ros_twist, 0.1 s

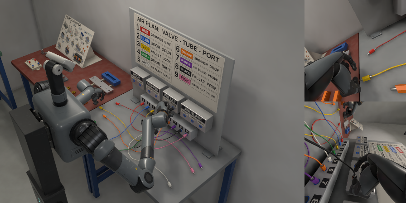R 637 -65 217, 84 6 -53, 5 98 19, 9, tips 18 29 107, 26 64 109, 6 44 74, -13 40 66. L 449 436 48, 1 -1 -100, -89 -46 0, 9, tips 17 -28 107, 26 -64 109, 6 -44 75, -13 -40 67. Base. Camera -334 -1164 1485, 47 61 -63, 79 -61 0

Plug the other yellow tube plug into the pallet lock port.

right_twist: {linear: {x: 0.000, y: 0.000, z: 0.000}, angular: {x: 0.00, y: 0.00, z: 0.00}}
right_gripper: {position: 0.004}
right_thumb: {thumb_x: 0.000, thumb_y: 0.020, thumb_z: 0.000}
right_index: {index_x: 0.000, index_y: -0.020, index_z: 0.000}
right_middle: {middle_x: 0.000, middle_y: 0.000, middle_z: 0.000}
right_ring: {ring_x: 0.000, ring_y: 0.000, ring_z: 0.000}
left_twist: {linear: {x: -0.002, y: -0.022, z: -0.042}, angular: {x: 0.00, y: 0.00, z: 0.00}}
left_gripper: {position: 0.013}
left_thumb: {thumb_x: 0.000, thumb_y: 0.000, thumb_z: 0.000}
left_index: {index_x: 0.000, index_y: 0.000, index_z: 0.000}
left_middle: {middle_x: 0.000, middle_y: 0.000, middle_z: 0.000}
left_ring: {ring_x: 0.000, ring_y: 0.000, ring_z: 0.000}
cmd_vel: {linear: {x: 0.000, y: 0.000}, angular: {z: 0.00}}
